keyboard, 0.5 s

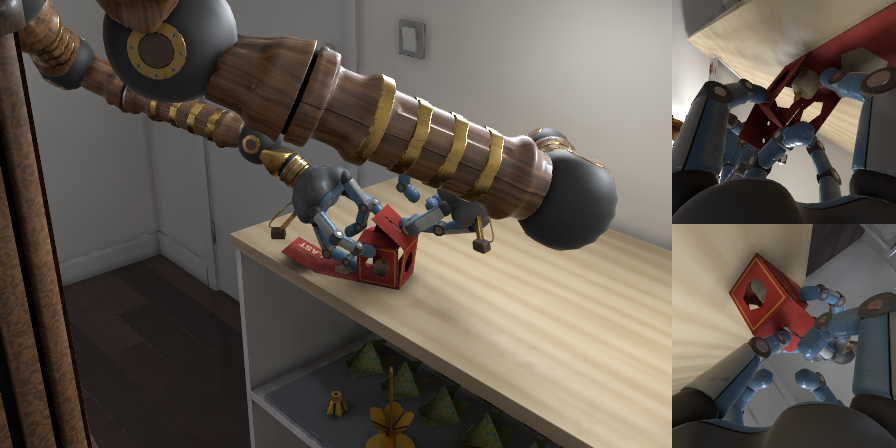R 115 610 1327, -73 57 37, -51 -82 26, 15, tips 0 0 178, 34 0 132, 0 34 132, -34 0 132. L 62 648 1338, 75 53 -39, -47 85 25, 29, tips 0 74 179, 43 0 179, 0 25 123, -47 0 179. Base. Camera 725, -1 42 91, 100 2 0

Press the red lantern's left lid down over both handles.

R> a6 f2 w4 q2 thumb 0 0 -1 L> f1 z5 thumb 0 3 -1 ring -1 -1 0
